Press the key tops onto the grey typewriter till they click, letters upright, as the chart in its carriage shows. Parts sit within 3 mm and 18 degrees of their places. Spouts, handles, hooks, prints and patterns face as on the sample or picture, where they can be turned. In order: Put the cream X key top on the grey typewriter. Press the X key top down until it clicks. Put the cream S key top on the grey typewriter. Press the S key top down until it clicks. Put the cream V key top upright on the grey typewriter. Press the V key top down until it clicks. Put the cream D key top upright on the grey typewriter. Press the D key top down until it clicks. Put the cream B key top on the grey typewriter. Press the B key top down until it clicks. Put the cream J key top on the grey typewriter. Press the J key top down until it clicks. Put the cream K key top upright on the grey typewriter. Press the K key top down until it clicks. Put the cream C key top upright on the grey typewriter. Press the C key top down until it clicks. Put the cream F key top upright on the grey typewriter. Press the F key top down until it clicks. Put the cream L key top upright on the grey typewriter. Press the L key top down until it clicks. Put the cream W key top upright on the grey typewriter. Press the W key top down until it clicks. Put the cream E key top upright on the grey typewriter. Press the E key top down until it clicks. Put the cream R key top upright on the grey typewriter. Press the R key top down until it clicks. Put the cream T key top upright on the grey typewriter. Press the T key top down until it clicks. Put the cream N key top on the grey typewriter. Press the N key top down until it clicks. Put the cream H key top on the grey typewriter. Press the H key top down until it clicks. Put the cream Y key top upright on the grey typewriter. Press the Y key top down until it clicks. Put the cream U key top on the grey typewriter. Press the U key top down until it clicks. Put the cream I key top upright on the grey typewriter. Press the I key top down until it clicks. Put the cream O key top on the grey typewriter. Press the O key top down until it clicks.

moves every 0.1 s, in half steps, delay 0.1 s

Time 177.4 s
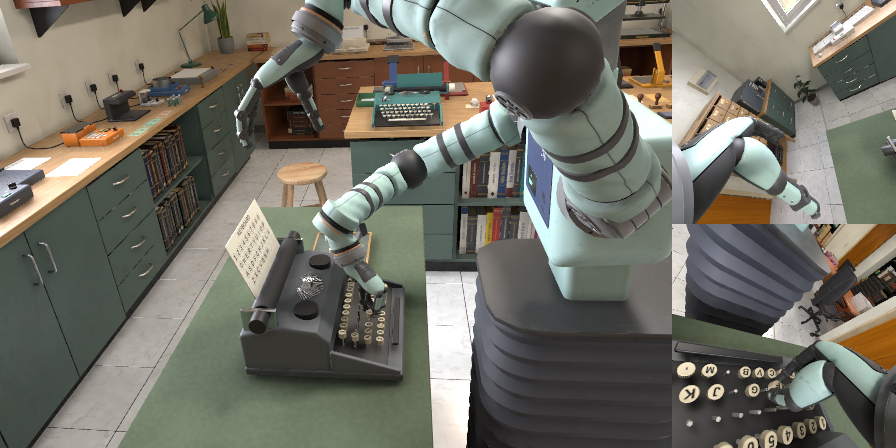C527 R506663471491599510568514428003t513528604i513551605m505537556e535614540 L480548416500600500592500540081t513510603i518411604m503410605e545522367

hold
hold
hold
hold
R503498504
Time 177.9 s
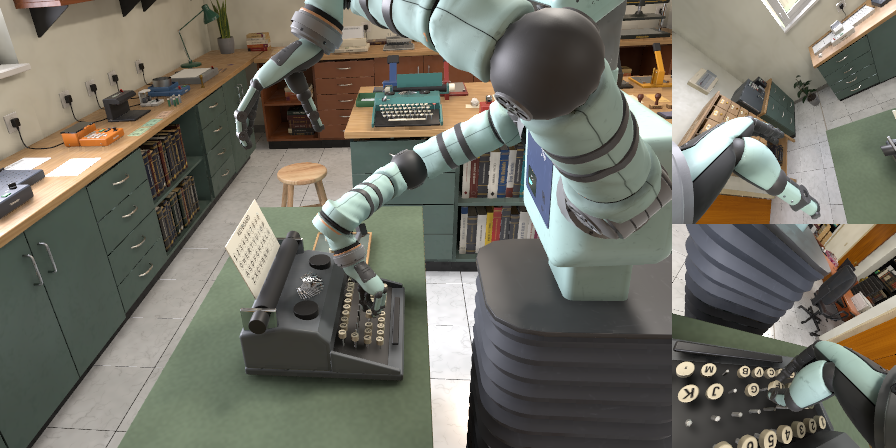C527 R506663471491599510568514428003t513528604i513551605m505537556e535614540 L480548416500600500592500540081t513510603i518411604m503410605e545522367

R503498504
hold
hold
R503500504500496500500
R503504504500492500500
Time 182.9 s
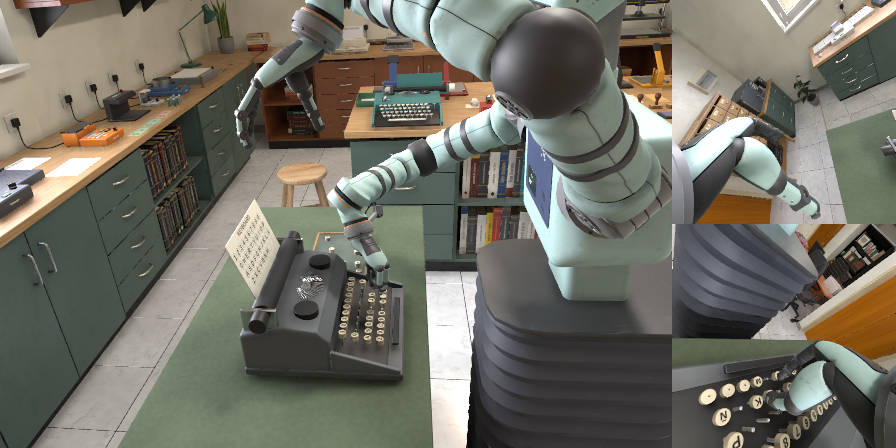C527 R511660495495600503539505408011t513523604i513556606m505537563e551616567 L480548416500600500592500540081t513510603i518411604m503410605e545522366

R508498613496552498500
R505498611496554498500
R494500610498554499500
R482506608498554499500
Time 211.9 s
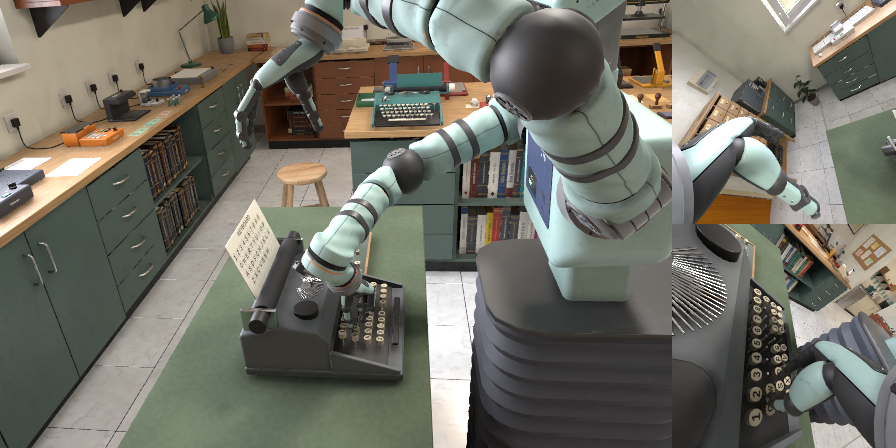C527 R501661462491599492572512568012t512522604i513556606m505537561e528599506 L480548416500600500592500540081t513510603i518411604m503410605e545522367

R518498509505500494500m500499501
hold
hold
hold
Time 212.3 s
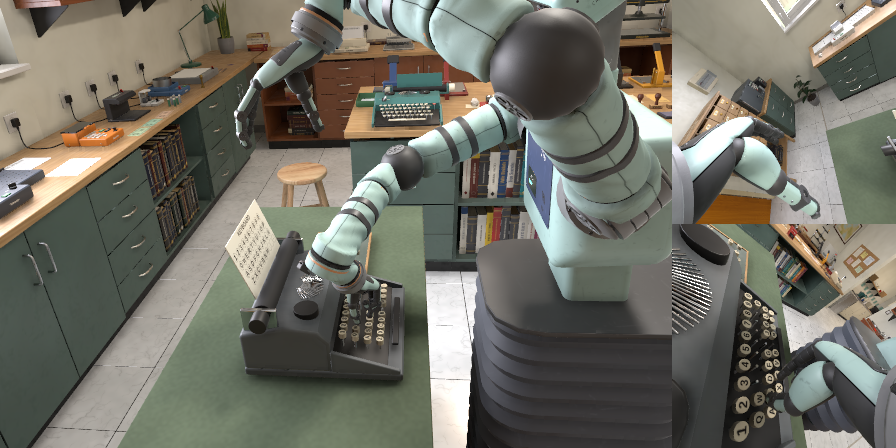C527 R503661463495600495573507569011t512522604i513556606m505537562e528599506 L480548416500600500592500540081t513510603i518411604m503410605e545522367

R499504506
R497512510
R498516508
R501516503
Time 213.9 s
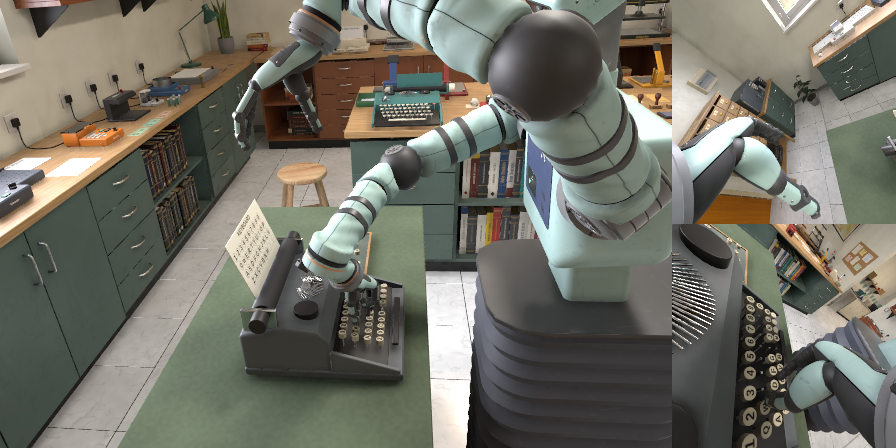C527 R502660470494600495577507563012t512521606i513556606m505536562e526598518 L479549415500600500592500540081t513510603i518411604m503410605e545522367

R513488617500538496500
R513494622500540496500
R510496623500540496500
R509496620500540496500
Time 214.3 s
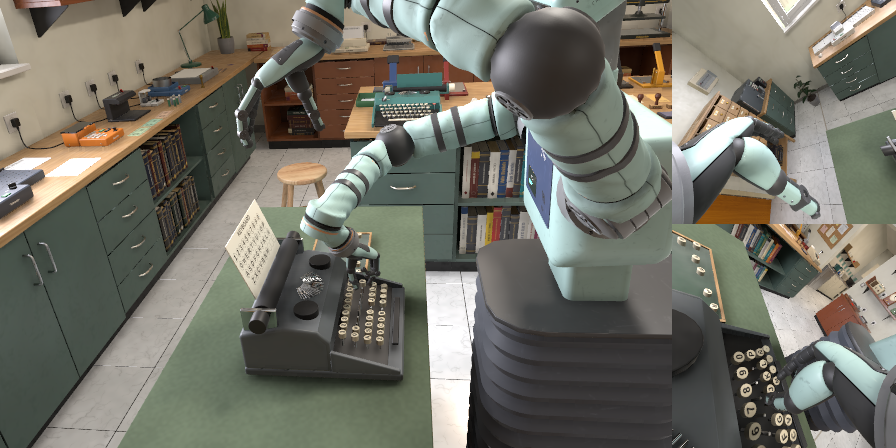C527 R504658496496600496592506539011t513522605i513556606m505536562e529596544 L480548416500600500592500540081t513510603i518411604m503410605e545522367

R509496620500538496500
R507500619502538496500
R504508617502540496500
R498520616502540496500
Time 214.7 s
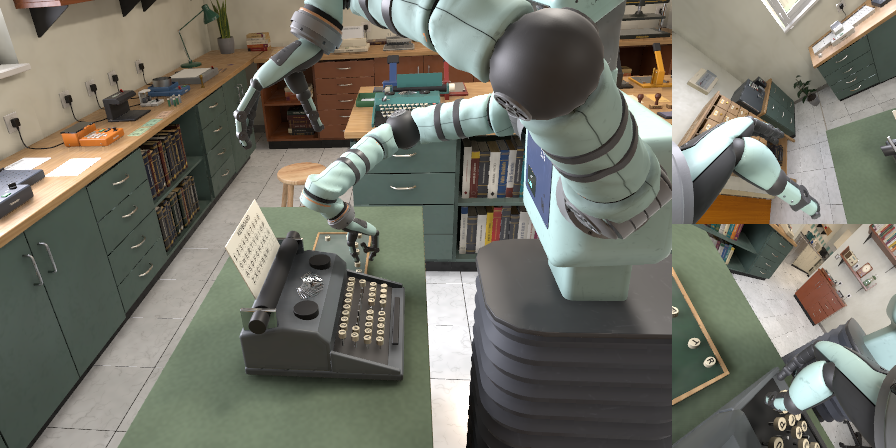C527 R506658522497600497599503510011t513522605i513556606m505536562e538595564 L480548416500600500592500540081t513510603i518411604m503410605e545522366

R492530613502538496500
R488538609502538496500
R486538603503536499500
R488534591503532499500
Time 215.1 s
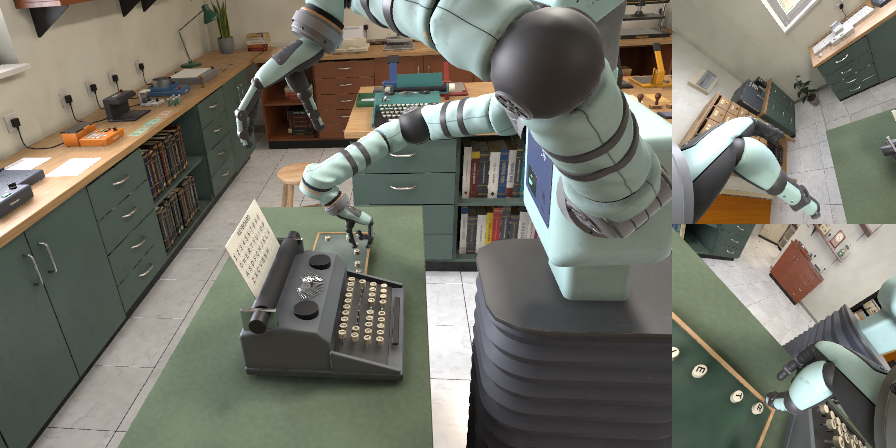C527 R503666547500600498598500480011t513522605i513556606m505536562e545598571 L480548416500600500592500540081t513510603i518411604m503410605e545522367

R493530573503526499500
R495526547502516501500
R497520523502508501500
R501512507
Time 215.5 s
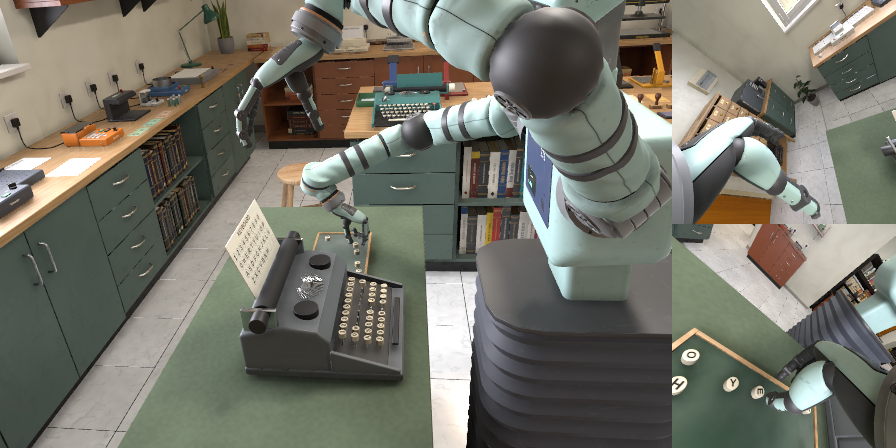C527 R501673561500600499593499464011t513522605i513556606m505536562e545602569 L480548416500600500592500540081t513510603i518411604m503410605e545522367

R502502501
R501498498502500501500
hold
hold
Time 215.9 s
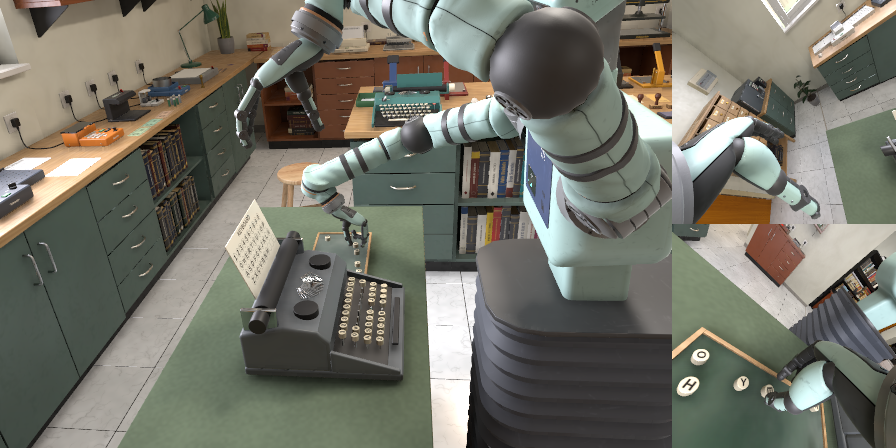C527 R501674562500600500593500463011t513522605i513556606m505536562e545603569 L480548416500600500592500540081t513510603i518411604m503410605e545522367

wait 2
R502496496
hold
R502496496
hold
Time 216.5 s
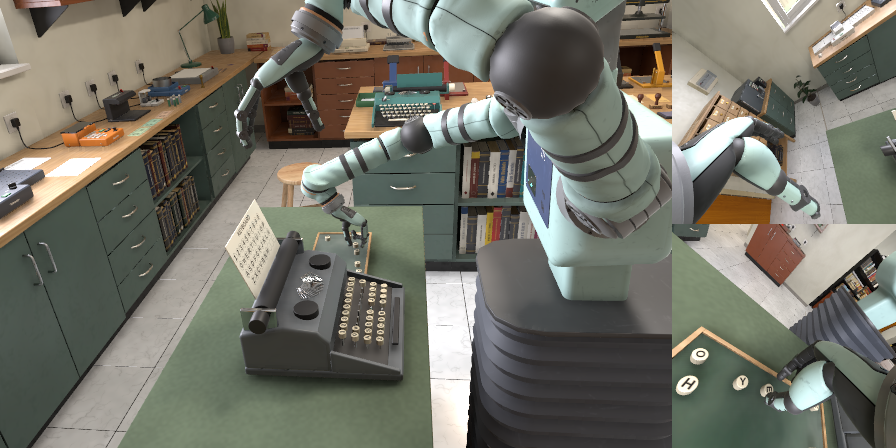C527 R501674561500600500593500463011t513522605i513556606m505536562e545603569 L480548416500600500592500540081t513510603i518411604m503410605e545522367

hold
hold
R503510499
R504520497
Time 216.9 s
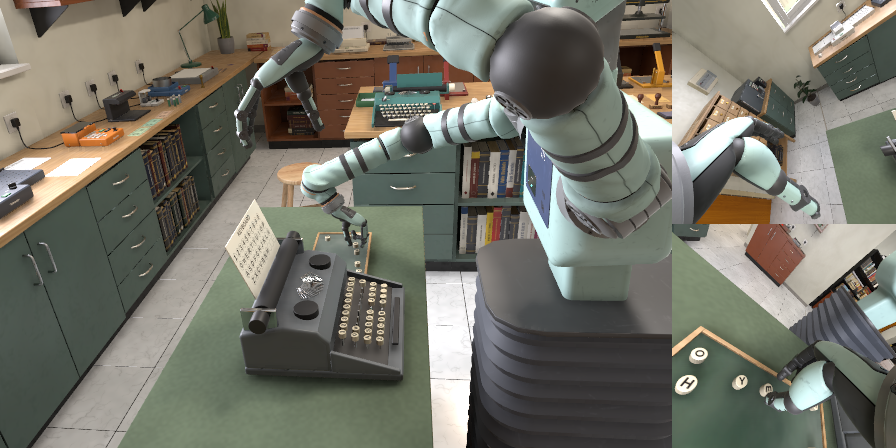C527 R501675561500600500593500463011t513522605i513556606m505536562e544603568 L480548416500600500592500540081t513510603i518411604m503410605e545522367

R503520499
R502514501
R503506499
hold
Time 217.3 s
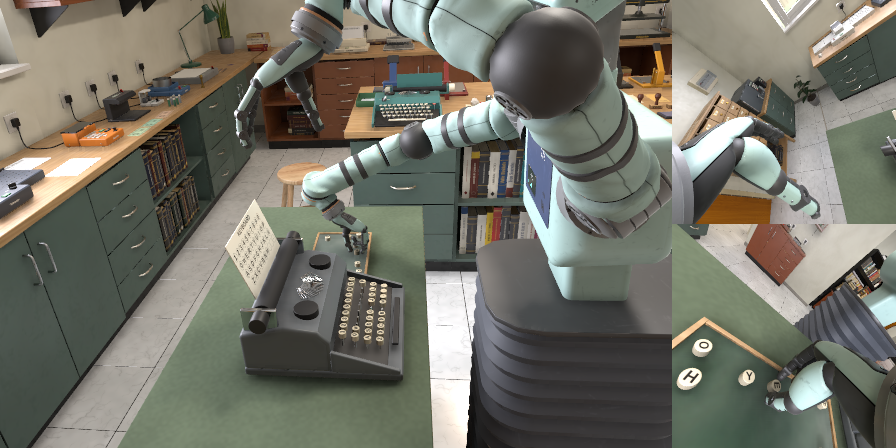C527 R501679561500600500593500463011t513522605i513556606m505536562e544606566 L480548416500600500592500540081t513510603i518411604m503410605e545522367

hold
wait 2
Rt500507500i500494500
hold
Rt500507500i500493500
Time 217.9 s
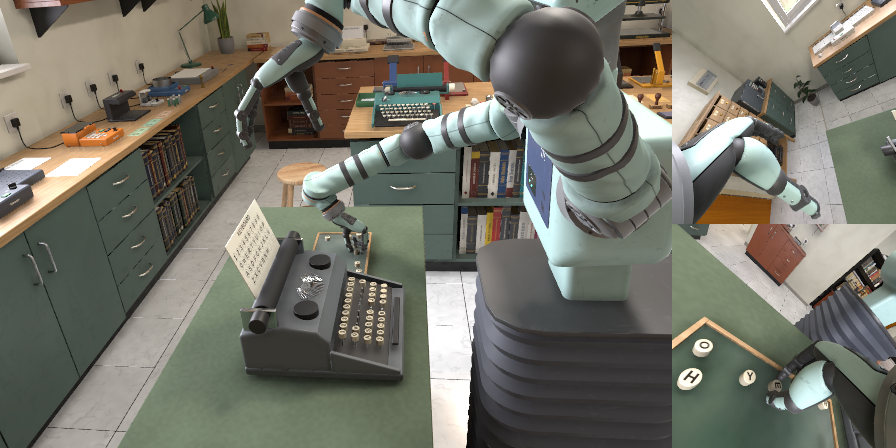C527 R501679561500600500593500463005t513526605i513552606m505536562e544606566 L480548416500600500592500540081t513510603i518411604m503410605e545522367

Rt500503499
Rt501506498i501493498m500500499
Rt500507498i501492497m500500497
Ri501493497
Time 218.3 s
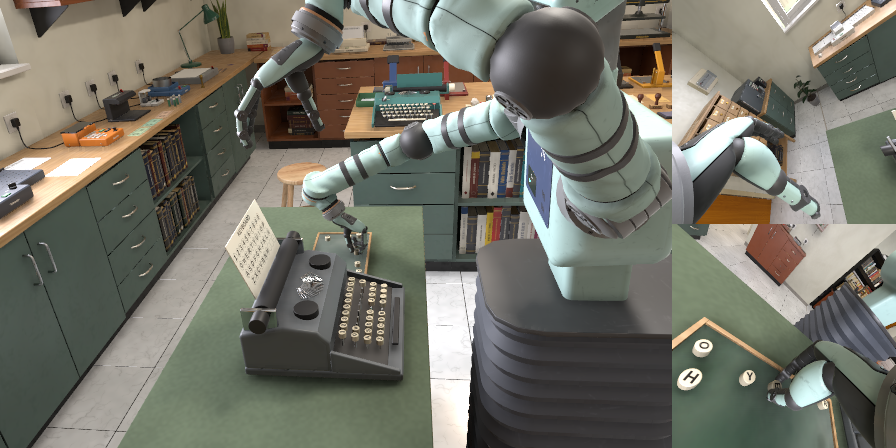C527 R501679561500600500593500463004t513527605i513550606m505537561e544606566 L480548416500600500592500540081t513510603i518411604m503410605e545522367

Ri501494498m500500497
Rt501507498m500500497
hold
hold
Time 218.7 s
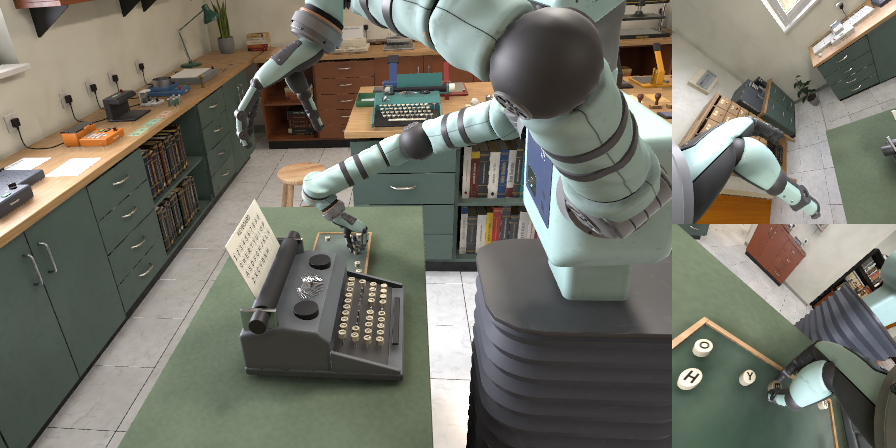C527 R501679561500600500593500463004t512527605i513550606m505537558e544606566 L480548416500600500592500540081t513510603i518411604m503410605e545522367

R504478497m500500498
R502460492499504502500
R503448463499522502500
R507444431497544501500
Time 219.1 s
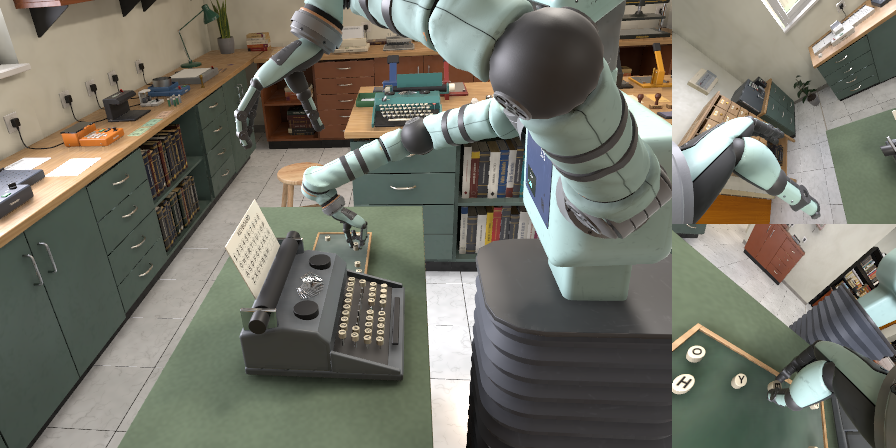C527 R501674560499600500591501459004t513527605i513550606m505537556e545603569 L480548416500600500592500540081t513510603i518411604m503410605e545522367

R510446408495558502500
R510450395494566503500
R509454389493570501500
R507460388491572500500
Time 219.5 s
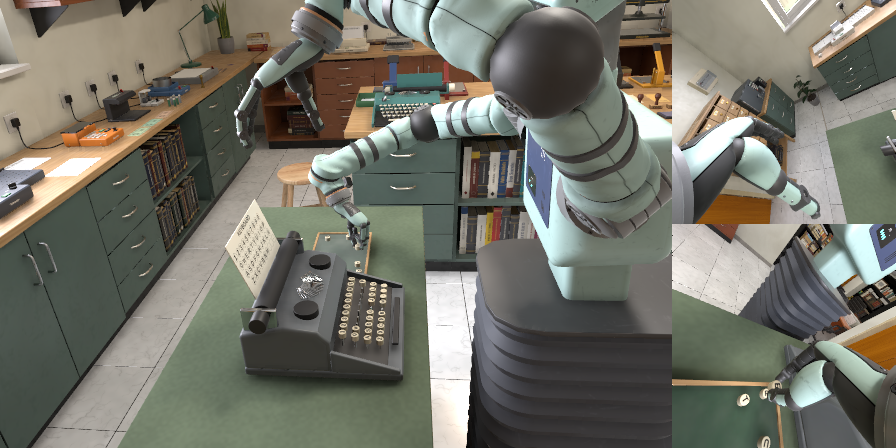C527 R503663539497600499565501424004t513527605i513550606m505537556e551598577 L480548416500600500592500540081t513510603i518411604m503410605e545522367

R503470386492572503500
R501480383490570502500e509504505
R497488381490570502500e497506496
R494494382491572500500
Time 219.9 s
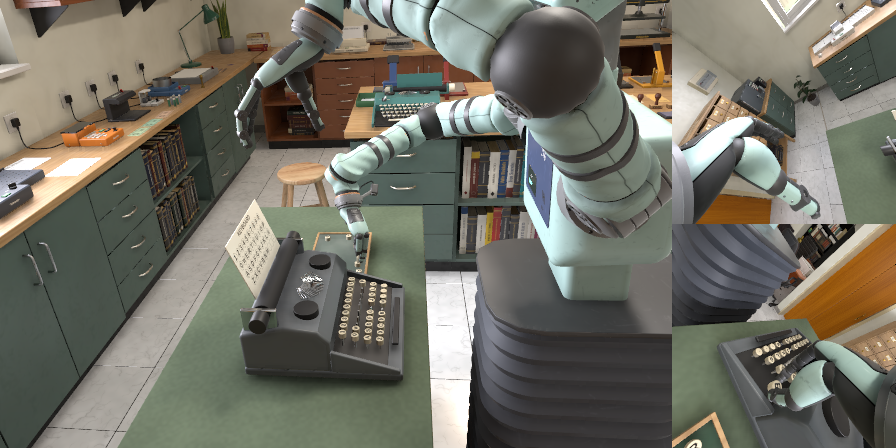C527 R503658511495600496511497401004t513527605i513550606m505537556e554598580 L480548416500600500592500540081t513510603i518411604m503410605e545522367

R494498382491572500500
R495498380488570501500e469522464
R495496380488566501500e471548448
R496496383488564501500
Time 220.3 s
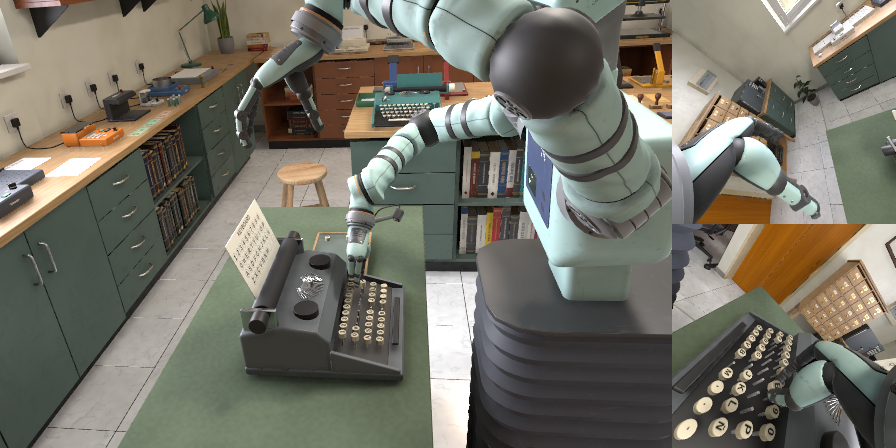C527 R501658486493600494459492409004t513527605i513550606m505537556e548604572 L480548416500600500592500540081t513510603i518411604m503410605e545522367

R496496396490560502500
R496500417490550502500
R498508447495532502500
R500516475496516503500
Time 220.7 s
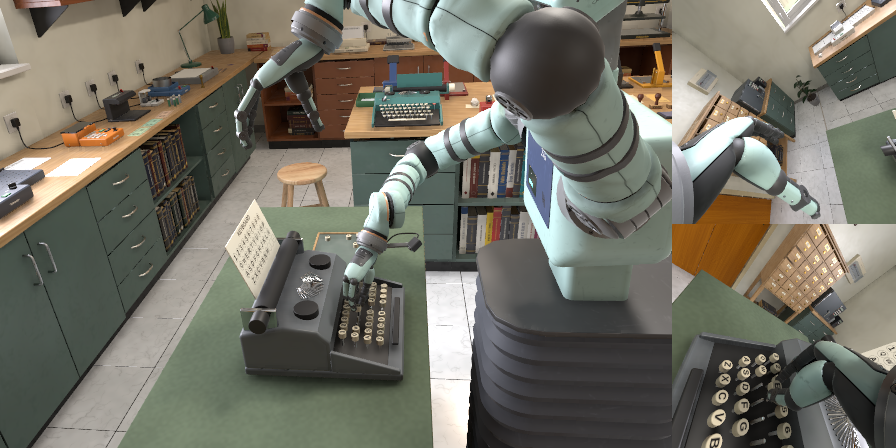C527 R500658468491599491431487428004t513527605i513550606m505537556e546616560 L480548416500600500592500540081t513510603i518411604m503410605e545522367

R500512491
R501504498499502502500
hold
hold
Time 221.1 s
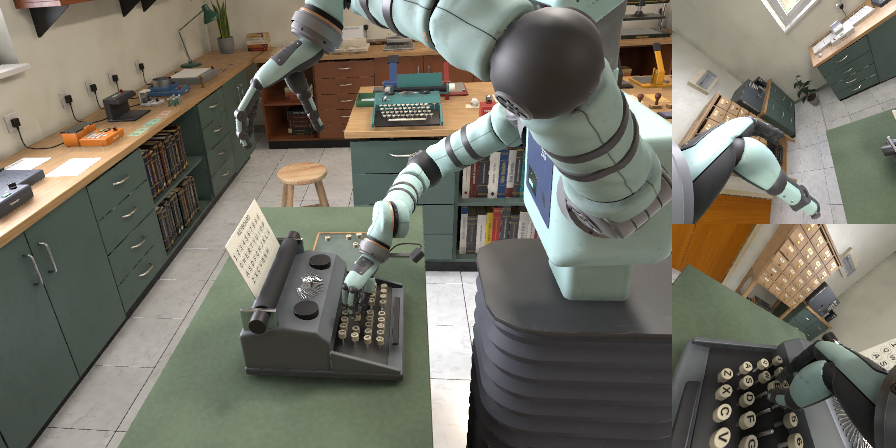C527 R500661466490599490428486432004t513527605i513550606m505537556e547621556 L480548416500600500592500540081t513510603i518411604m503410605e545522367

R503496499500500500500
hold
R502498501
R502506501
R502512501
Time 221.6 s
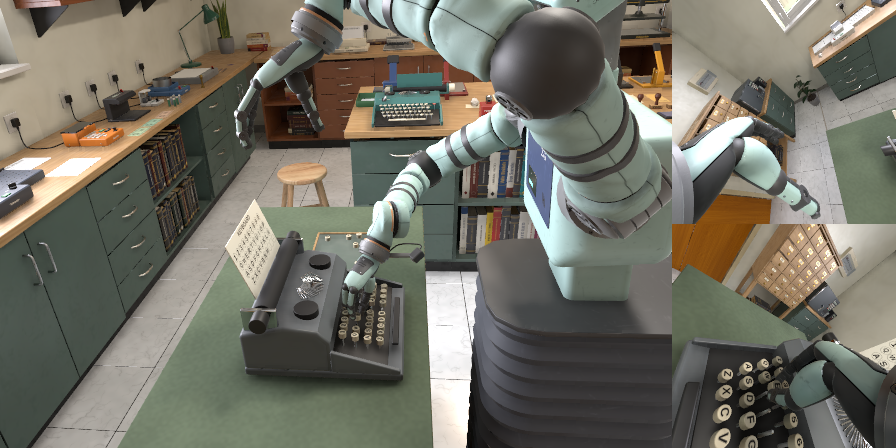C527 R500661466490599490428486432004t513527605i513550606m505537556e547621556 L480548416500600500592500540081t513510603i518411604m503410605e545522367

R502512501
R502510501
R502506501
hold
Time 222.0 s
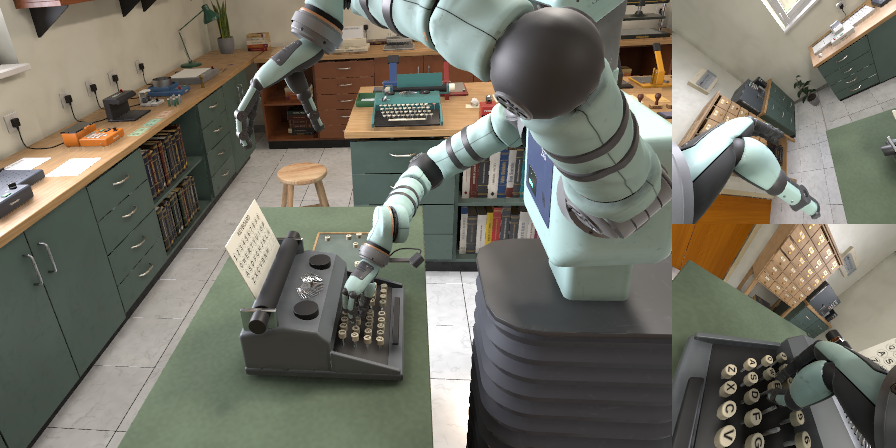C527 R500664466490599490428486432004t513527605i513550606m505537556e548622556 L480548416500600500592500540081t513510603i518411604m503410605e545522367

hold
hold
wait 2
R502496501
hold
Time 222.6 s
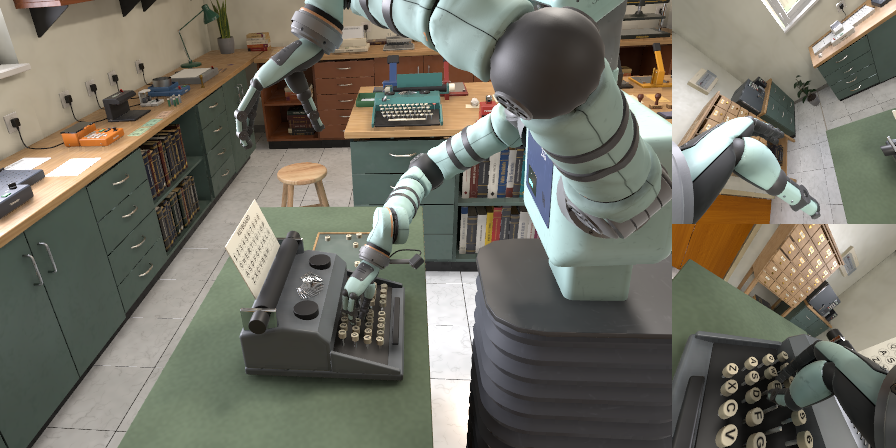C527 R500664466490599490428486432004t513527605i513550606m505537556e548622556 L480548416500600500592500540081t513510603i518411604m503410605e545522367

hold
Rt501505499i501496499
Rt500502500i500499500
Rt500499500i500501500
Rt500499500
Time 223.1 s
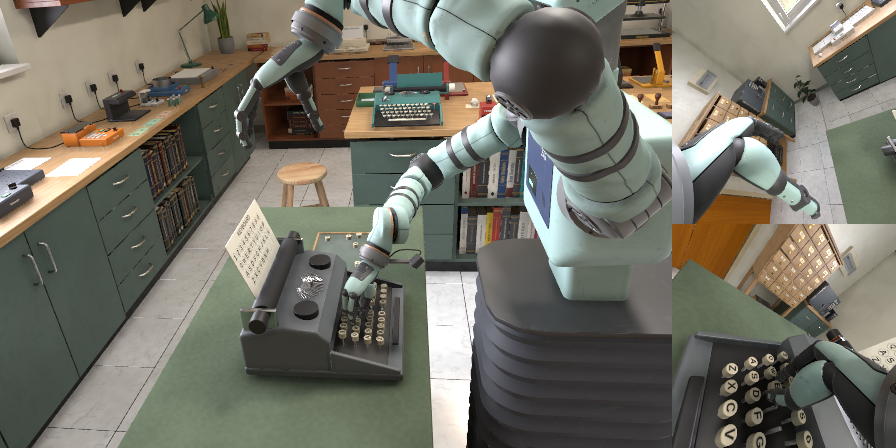C527 R500664466490599490428486432005t513527605i513551606m505537556e548622556 L480548416500600500592500540081t513510603i518411604m503410605e545522367

Rt500498500i500502500
Rt500498500i499502500
Rt500496500i499505500m500500501
Rt500497499m500499503
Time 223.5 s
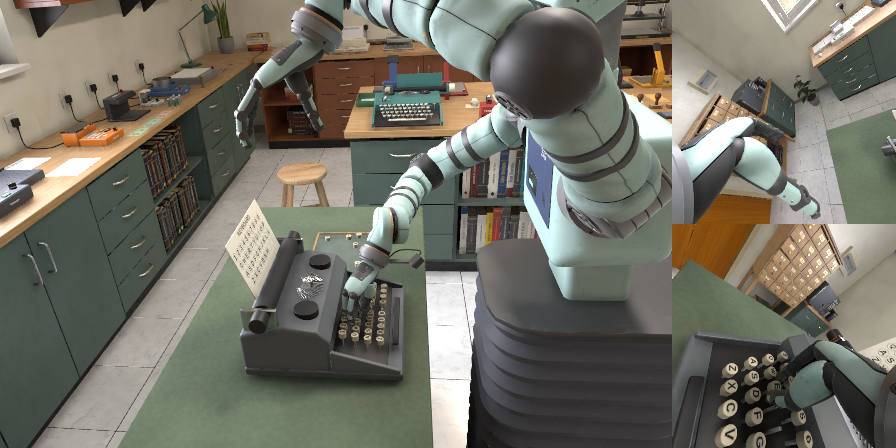C527 R500664466490599490428486432008t512524605i513553606m505537556e548622556 L480548416500600500592500540081t513510603i518411604m503410605e545522367

Ri500502499
Rm500499503
R503494504m500500502
R504482505501498498500t500501500m500500502
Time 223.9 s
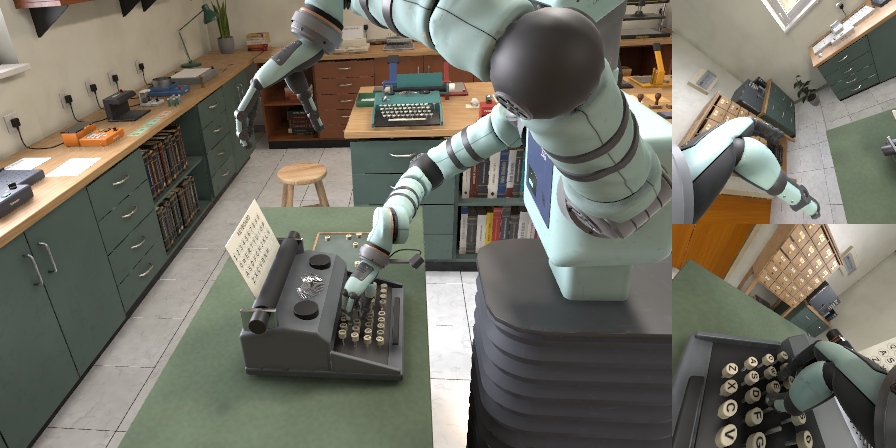C527 R500664466490599490428486432011t512522604i513556605m505536559e548622556 L480548416500600500592500540081t513510603i518411604m503410605e545522367

R505472507504498497500m500500502
R510480516505500494500
R511492522506500492500m500501501
R508498515505500494500m500501501
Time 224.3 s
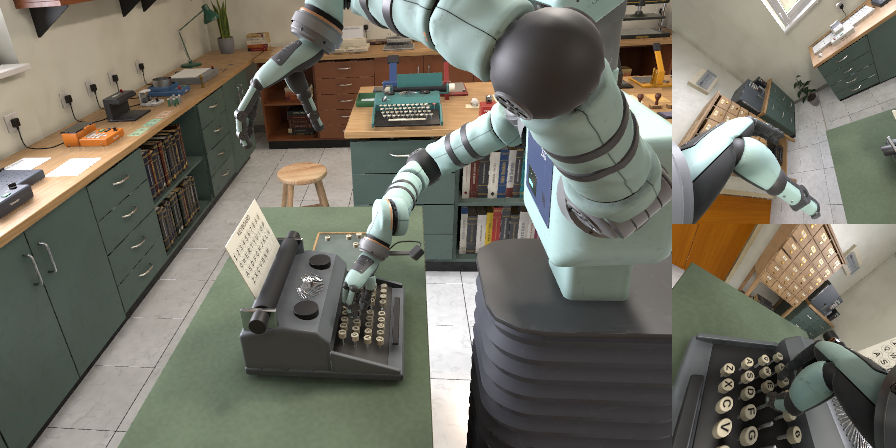C527 R501660469493600493428490431010t512523604i513556605m505536561e546618558 L480548416500600500592500540081t513510603i518411604m503410605e545522367

hold
hold
hold
R506504497
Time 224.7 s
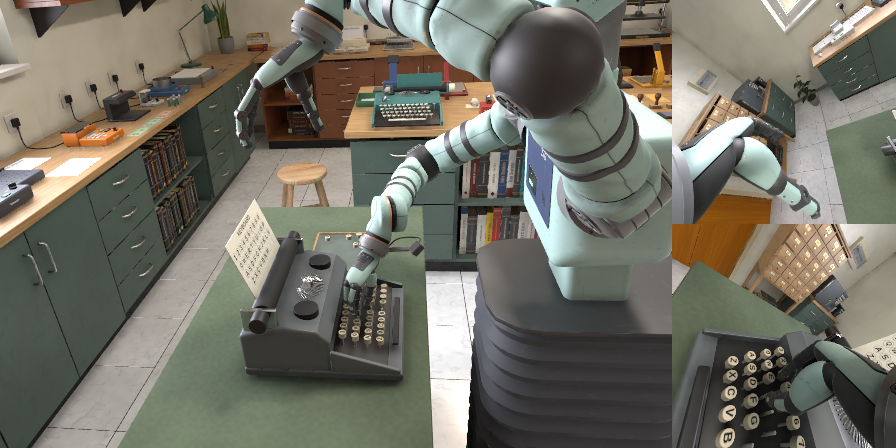C527 R501661470495600495428493431011t512523604i513556605m505536562e546618559 L480548416500600500592500540081t513510603i518411604m503410605e545522367

R511512492
R509516496
R504518500
R502516501
